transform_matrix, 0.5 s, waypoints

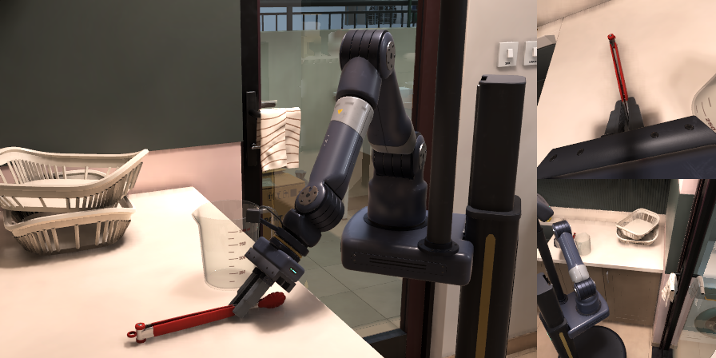R 229 616 18, 48 53 -70, 74 -67 0, 10. Camera -166 1475 520, 35 -89 -28, -93 -36 -1
matrix: 0.468 0.743 0.478 0.229 0.520 -0.669 0.531 0.616 0.715 0.000 -0.700 0.018; gripper: 0.010

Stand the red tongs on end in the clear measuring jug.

matrix: 0.514 0.712 0.479 0.227 0.474 -0.701 0.533 0.618 0.715 -0.047 -0.698 0.045; gripper: 0.005
